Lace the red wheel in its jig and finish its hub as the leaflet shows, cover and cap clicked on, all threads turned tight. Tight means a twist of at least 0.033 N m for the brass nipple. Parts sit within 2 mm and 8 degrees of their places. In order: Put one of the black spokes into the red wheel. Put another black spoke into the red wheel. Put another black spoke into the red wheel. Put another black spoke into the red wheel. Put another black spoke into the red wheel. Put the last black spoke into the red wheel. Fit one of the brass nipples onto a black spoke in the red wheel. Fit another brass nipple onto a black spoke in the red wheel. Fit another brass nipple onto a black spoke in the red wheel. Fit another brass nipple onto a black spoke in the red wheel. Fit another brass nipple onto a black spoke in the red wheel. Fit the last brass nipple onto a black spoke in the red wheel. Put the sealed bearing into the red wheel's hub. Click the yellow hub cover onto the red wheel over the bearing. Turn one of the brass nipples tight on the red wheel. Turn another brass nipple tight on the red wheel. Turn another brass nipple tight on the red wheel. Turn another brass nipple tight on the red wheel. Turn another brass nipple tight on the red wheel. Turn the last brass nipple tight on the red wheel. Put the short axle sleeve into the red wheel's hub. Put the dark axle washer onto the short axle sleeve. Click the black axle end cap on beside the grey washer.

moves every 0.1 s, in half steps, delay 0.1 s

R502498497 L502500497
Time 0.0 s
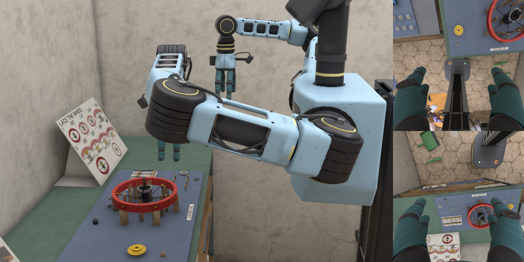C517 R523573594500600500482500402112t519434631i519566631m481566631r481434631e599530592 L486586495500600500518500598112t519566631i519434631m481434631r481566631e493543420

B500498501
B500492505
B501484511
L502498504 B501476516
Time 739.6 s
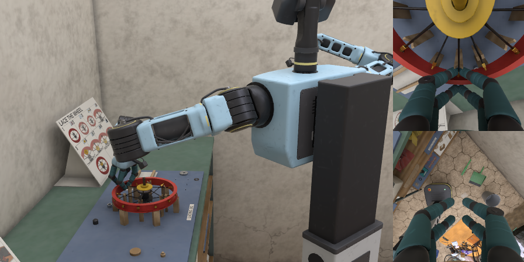C517 R599586639500600500580500561013t519486631i519515631m481515631r481486631e668560619 L433648576487596523448513416000t518508630i519493630m481495629r481505629e458581490

L493504484563476455500
L493506484563476455500
L493506484562476454500
L494506487553480460500
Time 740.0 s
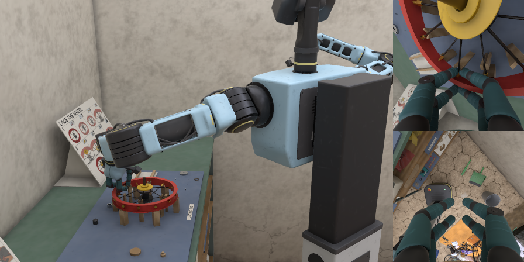C517 R599586639500600500580500561013t519486631i519515631m481515631r481486631e667560619 L433648575507583556469555422000t518507630i519493631m481495629r481505629e461579478

L495506490543484468500
L495504492526490481500
hold
L501502498494502506500
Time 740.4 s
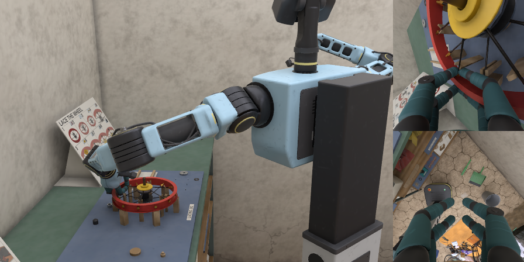C517 R600586639500600500580500561013t519486631i519515631m481515631r481486631e667560619 L432648574513570571484572432000t518507630i519493631m481495629r481505629e462581475

L502500501481508516500
L502498504471510524500
L502494504470512526500t501488494i500522487m500517490r500483490
L502496501476508520500t501493497i500515492m500510495r500490495
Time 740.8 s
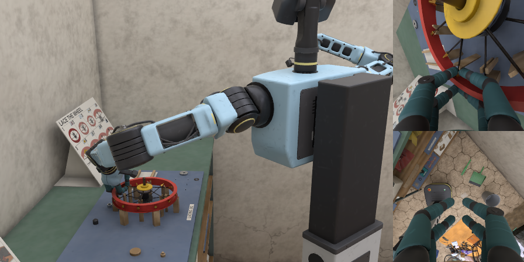C517 R599586640500600500580500561013t519486631i519515631m481515631r481486631e667560619 L432648574508580560473559424000t518507630i519492631m481495629r481505629e461579477

L500496500t501495498i500512494m500507497r500493497
Lt500495498
hold
Li500514494m500509496r500491496
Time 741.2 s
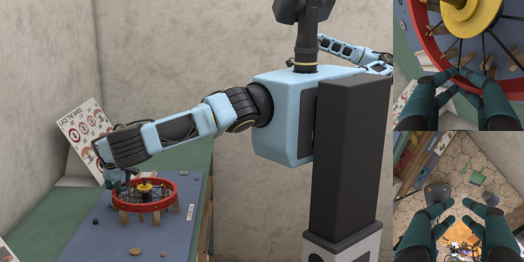C517 R600586640500600500580500561013t519486631i519515631m481515631r481486631e667560619 L432648575505584555468553421000t519508630i519492631m481494629r481506630e461579478

Lt500492497i500516492m500511495r500489495
Lt500496498i500509496m500506497r500494497
Lt500499500i500501500m500501500r500499500
Lt500502500i500498500m500498500r500502500
Lt500503500i500497500m500497500r500503500
hold
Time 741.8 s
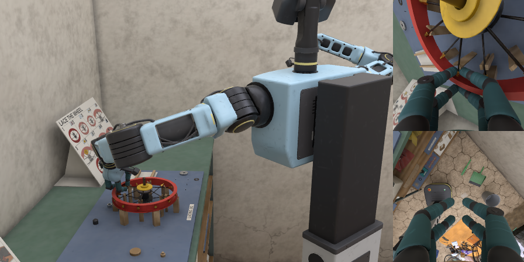C517 R599586639500600500580500561013t519486631i519515631m481515631r481486631e667560619 L432648575505584555468553421002t518509631i519490631m481493630r481507630e461579478

hold
L503496499496502502500
L504492498486506510500
L509488501470512522500t500502500i500498500m500498500r500502500
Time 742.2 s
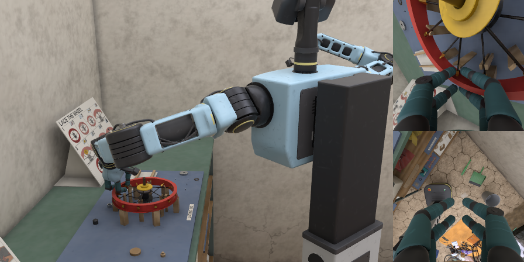C517 R599586639500600500580500561013t519486631i519515631m481515631r481486631e667560619 L432648574505584554468553421006t518511630i519488631m481491630r481509630e461579478

L512484507447522540500m500497501r500503501
L513486513424530554500t500502500i500498500m500497501r500504501e481508592
L515490521408536565500m500497501e482514635
L513494525401536568500t500500501i500501500m500499501e492516660
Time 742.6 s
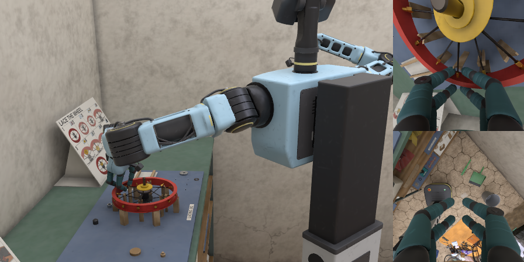C517 R599586639500600500580500561013t519486631i519515631m481515631r481486631e667560619 L434647575494595531451524416010t518513630i519487631m481489630r481511630e459580486

L513500525401536568500i500501500
L512504519408532561500
L509508512424526550500
L505508508445520536500
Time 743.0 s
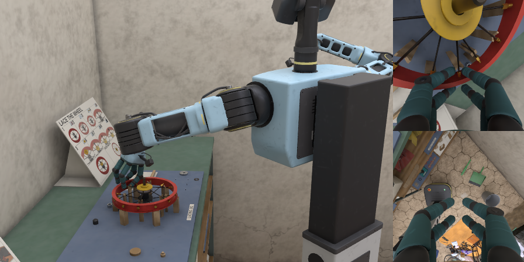C517 R599587640500600500580500561013t519486631i519515631m481515631r481486631e667560619 L435648577458589482438458434010t518513631i519487631m481487631r481513631e459583512

L501506503465512523500
L498504499478506512500t500497499i500503499m500503499r500499500
Lt500496498i500505498m500505498r500496498
L499502497496502502500m500505498
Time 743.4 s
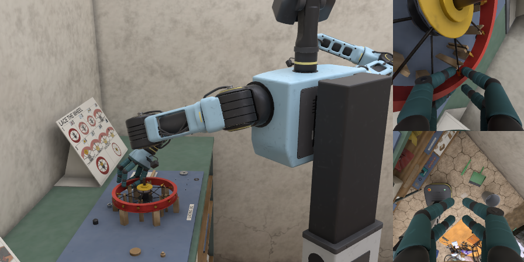C517 R600586640500600500580500561013t519486631i519515631m481515631r481486631e668560619 L435648578442574465442433454007t518512631i519489631m481488631r481513631e463585524

L499502497r500496499
Lr500498500
hold
Lt500498500
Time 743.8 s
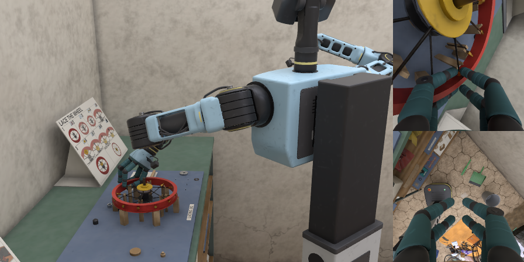C517 R600586640500600500580500561013t519486631i519515631m481515631r481486631e668560619 L435648578441573464442432456002t518510630i519491630m481492629r481509629e463585525

hold
Li500502500m500502500r500499500
Lt500494497i500507497m500507497r500494497
Lt500490495i500514493m500513493r500487493
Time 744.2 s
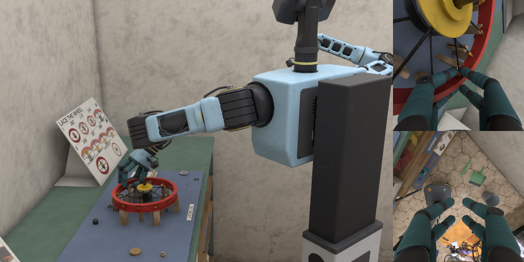C517 R600586640500600500580500561013t519486631i519515631m481515631r481486631e668560619 L435649578442573464442432456002t518510630i519492630m481493629r481508629e463585525

Lt500488494i500517491m500515492r500485492
Lt500494498i500509496m500507497r500493497
L499498497510496495500t500496498i500507497m500504498r500495498
L499498494522492488500
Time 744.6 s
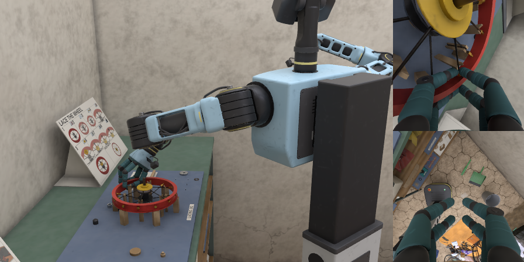C517 R600586640500600500580500561013t519486631i519515631m481515631r481486631e668560619 L435649578442573464442432456000t518509630i519493629m481495628r481507628e463585524

L495496492537486478500t500495498m500505498
L493494489551482471500
L491492488563478464500t500493498i500508497m500507497r500493497
L491492485566476461500t500491496i500511495m500510495r500490495
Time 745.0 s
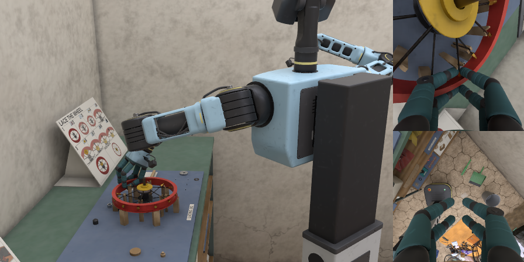C517 R600586640500600500580500561013t519486631i519515631m481515631r481486631e668560619 L434648578452584475439448441000t518509630i519493629m481495629r481507629e460584517

L491494485568476460500t500489495i500513493m500512493r500487493
L491496485566476458500t500488494i500516491m500514492r500485492
L491498485564476457500t500487494i500519490m500516491r500483491
L491500485564476457500i500520489m500517490r500482490
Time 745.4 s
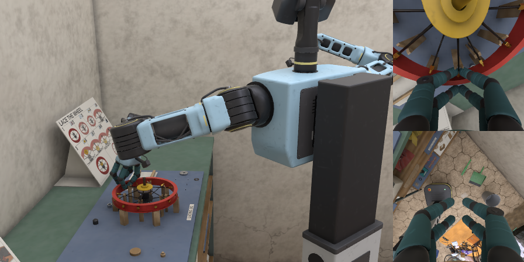C517 R600586639500600500580500561013t519486631i519515631m481515631r481486631e668560619 L433648577475597505442490420000t518508629i519493629m481495628r481506628e458582499

L493502484565476456500
L493504484563476455500
L493506484565476453500
L493508484562476454500
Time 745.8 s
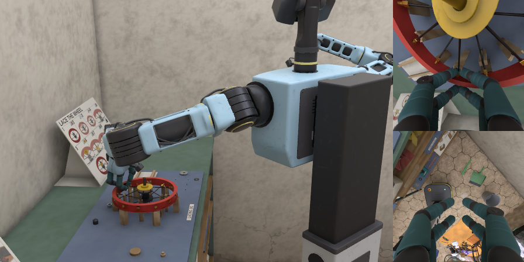C517 R599586639500600500580500561013t519486631i519515631m481515631r481486631e668560619 L433648575498592539457534417000t518507629i519493629m481495628r481506628e459580483

L492506486553478460500
L493506489543482468500
L495504492529488480500
hold
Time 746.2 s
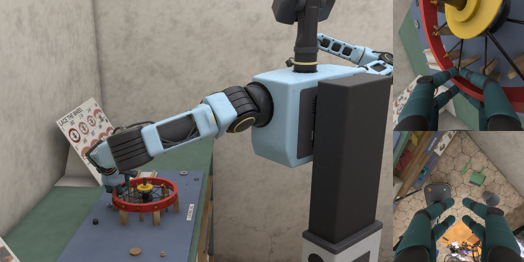C517 R599586639500600500580500561013t519486631i519515631m481515631r481486631e668560619 L432648574513572569482570431000t518507629i519492629m481495628r481506628e462581475

L501502498495502504500
L502500501482508514500
L503498502472512523500
L502494504469512528500t501492496i500516492m500512494r500488494
